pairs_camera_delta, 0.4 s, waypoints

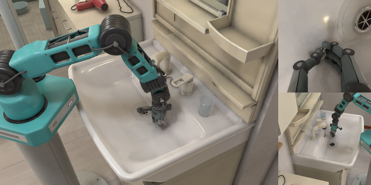R 87 129 1195, 4 59 81, -17 -79 59, 0, tips 0 -7 121, 19 2 121, 0 8 123, -19 5 122. Camera 1590, -6 -74 -67

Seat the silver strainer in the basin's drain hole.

position x=-19 y=-22 z=+18 rotation rx=+0.0 ry=-0.1 rz=+0.0 thumb thumb_x=+0 thumb_y=+11 thumb_z=-5 index index_x=+0 index_y=+0 index_z=+0 middle middle_x=+0 middle_y=-11 middle_z=-4 ring ring_x=+0 ring_y=-6 ring_z=-3
